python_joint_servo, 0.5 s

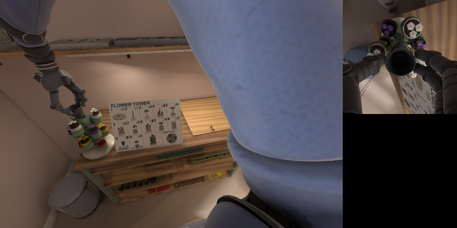R joints 146 -14 -146 92 -14 52 -124, 745 191 314, 1 0 -100, 85 -52 1, 50, tips 0 -37 177, 15 36 178, -15 36 178. Torso joints 601. Base. Head -25 39. Camera 133 -37 648, 70 -33 -63, -42 -91 0
arm.servo_j([2.556, -0.243, -2.544, 1.598, -0.250, 0.905, -2.169])
arm.gripper.move(0.050)
arm.move_thumb(0.000, -0.037, 0.177)
arm.move_index(0.015, 0.036, 0.178)
arm.move_middle(-0.015, 0.036, 0.178)
torso.move(0.601)
base.move(0.000, 0.000, 0.000)
head.move(-0.436, 0.682)

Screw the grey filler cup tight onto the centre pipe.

arm.servo_j([2.556, -0.242, -2.544, 1.598, -0.250, 0.905, -2.165])
arm.gripper.move(0.027)
arm.move_thumb(0.000, -0.024, 0.174)
arm.move_index(0.015, 0.026, 0.176)
arm.move_middle(-0.015, 0.025, 0.176)
head.move(-0.434, 0.682)
